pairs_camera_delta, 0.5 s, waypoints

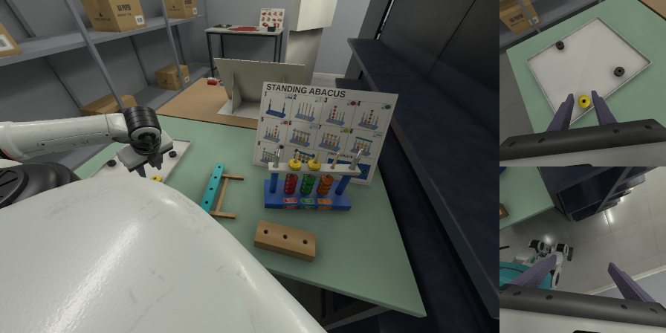R 366 287 -1, 0 72 69, 70 50 -52, 128. L -332 12 608, -39 40 83, 63 -54 56, 44. Base. Head 46 44. Camera 493, 0 -72 -69

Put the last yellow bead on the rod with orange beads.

R: position x=+0 y=+0 z=+0 | L: position x=+0 y=+28 z=+26 rotation rx=+0.0 ry=-0.4 rz=-0.3 | base forward=+0 left=+0 turn_left=+0.0
